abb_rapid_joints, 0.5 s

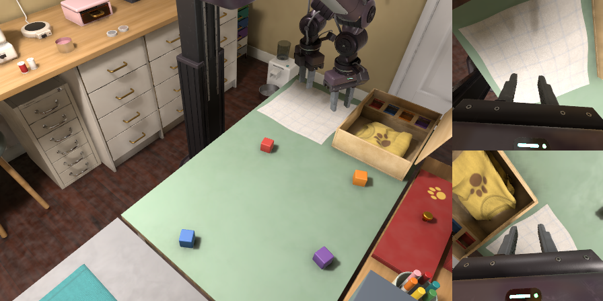R joints 97 5 -126 89 -54 1 30, 468 0 136, 11 1 -99, -57 -82 -7, 36. L joints 76 31 -113 120 -69 -29 57, 304 92 104, 7 0 -100, 87 -49 6, 37. Torso joints 854. Base. Camera 688 -844 759, -44 54 -72, 79 62 -1
T_ROB_R: MoveAbsJ [96.9,4.7,-125.6,89.3,-53.6,0.9,30.2], vmax, fine, tool0;
T_ROB_R: g_MoveTo 35.9;
T_ROB_L: MoveAbsJ [76.2,30.5,-113.1,119.9,-68.5,-29.4,57.4], vmax, fine, tool0;
T_ROB_L: g_MoveTo 36.8;
Set_torso [853.7];
Set_base [0.0,0.0,0.0];

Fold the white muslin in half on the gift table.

T_ROB_R: MoveAbsJ [95.8,-1.6,-126.6,85.5,-53.0,2.1,23.2], vmax, fine, tool0;
T_ROB_L: MoveAbsJ [76.7,29.0,-118.1,122.9,-65.6,-32.1,40.2], vmax, fine, tool0;
Set_torso [852.8];
